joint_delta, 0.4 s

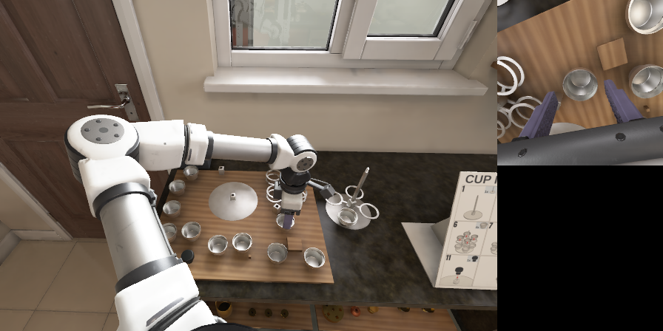R joints -25 105 102 118 82 72 23, 607 -231 78, 1 0 -100, -92 40 -1, 65. Torso joints 638. Base. Head -15 43. Camera 250 -22 635, 71 -19 -68, -26 -97 0

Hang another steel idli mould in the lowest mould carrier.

R502494510498509495499500 B500500500
